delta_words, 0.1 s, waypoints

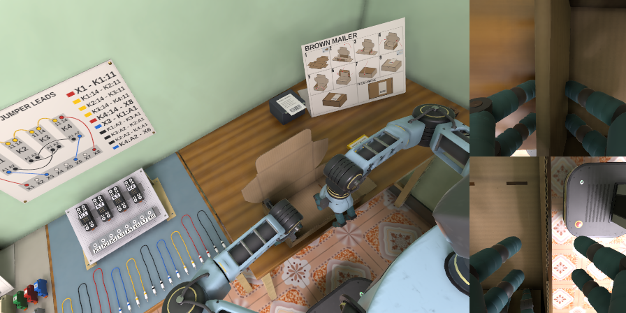R 157 785 352, 0 100 0, 50 0 -87, 48, tips 19 -32 131, 19 32 131, -19 32 131, -19 -32 131. L 3 860 330, -5 98 20, 86 -6 50, 20, tips 19 22 129, 19 -14 130, -19 -14 130, -19 24 130. Base. Camera 888, -14 79 60, 98 18 0

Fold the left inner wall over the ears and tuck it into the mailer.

R left 1 down 1 near 2 tipaway 0 close 1t500500500i500500500m500500500r500500500 L down 1 tipaway 0 close 14t500484494i500522490m500523488r500473488 B500500500
